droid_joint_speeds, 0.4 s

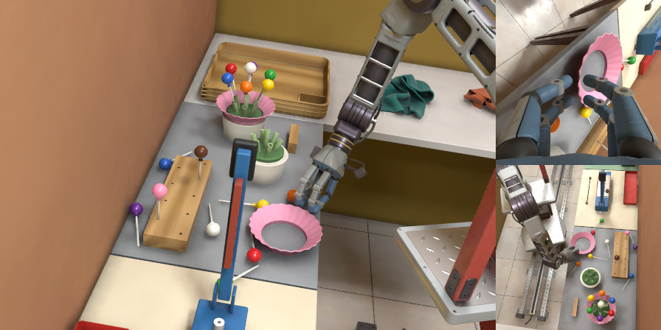R joints -14 63 104 53 49 -164, 592 254 48, -42 52 -75, -48 57 67, 15, tips 18 -16 146, 18 15 146, -18 15 146, -18 -15 146. Torso joints 554. Base. Camera -430 751 896, 79 -26 -56, -23 -97 11

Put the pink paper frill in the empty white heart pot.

[-0.05, 0.05, 0.00, 0.08, -0.04, -0.05, 0.97, 0.000, 0.019, -0.001, 0.000, -0.017, 0.000, 0.000, -0.017, 0.000, 0.000, 0.017, 0.000, 0.000, 0.000, 0.000, 0.000]
